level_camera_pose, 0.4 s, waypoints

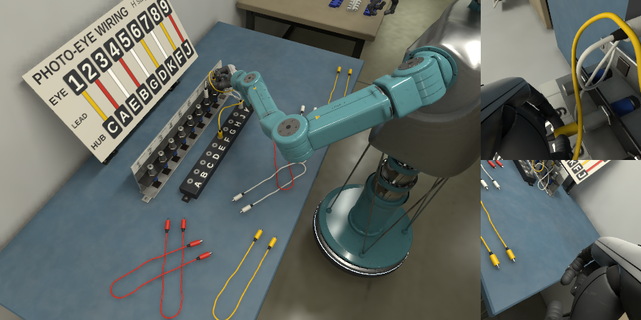R 539 716 1235, 0 100 0, -100 0 -5, 14, tips 17 26 106, 17 67 108, 6 44 74. L -106 782 932, -88 43 19, -19 4 -98, 1, tips 16 -35 106, 18 -57 108, 7 -46 62. Base. Camera 909, 0 80 60, 100 0 0
R635679559500600500400500495014t500500500i500500500m500500500 L474695483412543519481504402001t500500500i500500500m500500500 B500500500

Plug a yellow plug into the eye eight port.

R634679559500600500400500495014i500499500m500500499 L473698483412544518481503402000t504480488i505521485
